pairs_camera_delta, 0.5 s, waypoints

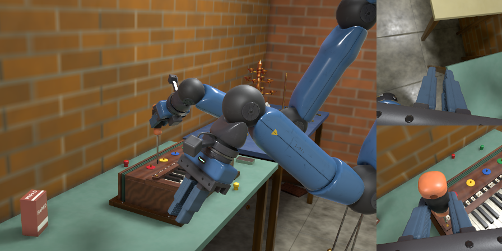R -96 -12 1337, -47 37 80, 83 -13 54, 31. L -14 158 753, -49 86 14, -60 -45 66, 15. Base. Camera 677, 4 -96 -27

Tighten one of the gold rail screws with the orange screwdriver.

R: position x=+0 y=+4 z=+4 rotation rx=+0.2 ry=+0.3 rz=+0.0 grip=-31 | L: position x=+0 y=+0 z=+0 rotation rx=-0.2 ry=+0.1 rz=-0.2 | base forward=+0 left=+1 turn_left=+0.0
